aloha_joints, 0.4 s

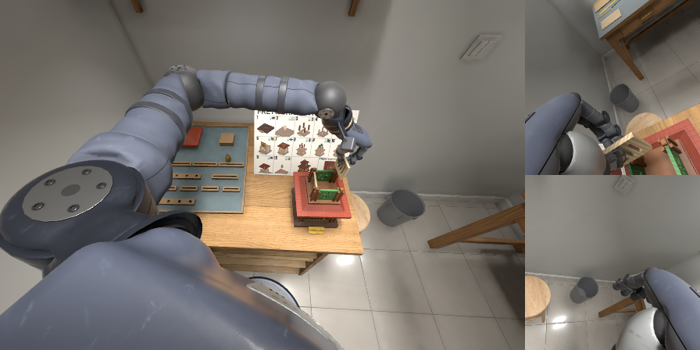R joints -20 132 28 111 101 -50 47, 530 -290 531, 0 0 -100, 100 0 0, 96, tips 15 -12 123, 21 106 124, 4 106 125, -13 107 122, -28 104 102. L joints 78 38 -84 106 68 -57 22, 531 45 323, 0 1 -100, -65 76 1, 1, tips 15 -37 124, 23 -54 125, 7 -54 125, -10 -42 56, -22 -42 51. Torso joints 899. Base. Head 35 56. Camera 109 40 768, 46 32 -83, 58 -82 0
[1.360, 0.662, -1.459, 1.850, 1.181, -0.996, 0.382, 0.01, 0.015, -0.037, 0.124, 0.023, -0.054, 0.125, 0.007, -0.054, 0.125, -0.010, -0.042, 0.056, -0.022, -0.042, 0.051, -0.344, 2.302, 0.480, 1.935, 1.763, -0.867, 0.812, 1.00, 0.015, -0.012, 0.123, 0.021, 0.106, 0.124, 0.004, 0.106, 0.125, -0.013, 0.107, 0.122, -0.028, 0.104, 0.102, 0.899, 0.000, 0.000, 0.000, 0.613, 0.978]

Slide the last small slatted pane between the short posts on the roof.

[1.308, 0.617, -1.477, 1.784, 1.169, -0.933, 0.300, 0.00, 0.016, -0.050, 0.120, 0.022, -0.047, 0.123, 0.006, -0.047, 0.122, -0.011, -0.042, 0.057, -0.021, -0.042, 0.050, -0.343, 2.300, 0.479, 1.936, 1.763, -0.867, 0.812, 1.00, 0.015, -0.012, 0.123, 0.021, 0.106, 0.124, 0.004, 0.106, 0.125, -0.013, 0.107, 0.122, -0.028, 0.104, 0.102, 0.899, 0.000, 0.000, 0.000, 0.610, 0.977]
